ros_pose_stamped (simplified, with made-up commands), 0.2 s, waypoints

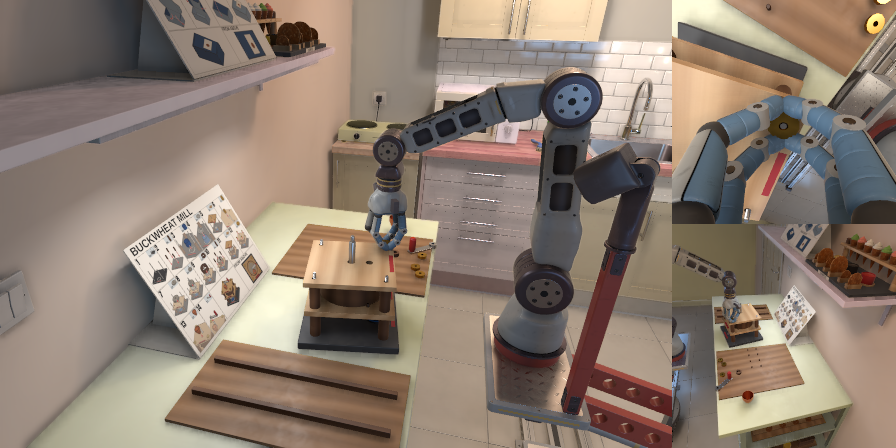R 687 -19 194, 0 0 -100, -86 -51 0, 0, tips 19 -6 144, 18 5 145, -18 5 145, -18 -4 145. Base. Camera 553 1035 746, 22 -88 -43, -97 -25 1
pose: {position: {x: 0.6872, y: -0.0193, z: 0.1940}, orientation: {x: 0.868, y: -0.496, z: -0.001, w: 0.001}}
gripper: {position: 0.0000}
thumb: {thumb_x: 0.0193, thumb_y: -0.0060, thumb_z: 0.1441}
index: {index_x: 0.0184, index_y: 0.0050, index_z: 0.1452}
middle: {middle_x: -0.0184, middle_y: 0.0045, middle_z: 0.1447}
ring: {ring_x: -0.0184, ring_y: -0.0042, ring_z: 0.1446}
base: {forward: 0.0000, left: 0.0000, turn_left: 0.000}

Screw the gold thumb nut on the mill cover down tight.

pose: {position: {x: 0.6884, y: -0.0186, z: 0.1961}, orientation: {x: 0.772, y: -0.636, z: -0.001, w: 0.001}}
gripper: {position: 0.0117}
thumb: {thumb_x: 0.0183, thumb_y: -0.0170, thumb_z: 0.1461}
index: {index_x: 0.0184, index_y: 0.0160, index_z: 0.1462}
middle: {middle_x: -0.0184, middle_y: 0.0165, middle_z: 0.1467}
ring: {ring_x: -0.0184, ring_y: -0.0162, ring_z: 0.1466}
base: {forward: 0.0001, left: -0.0001, turn_left: 0.000}
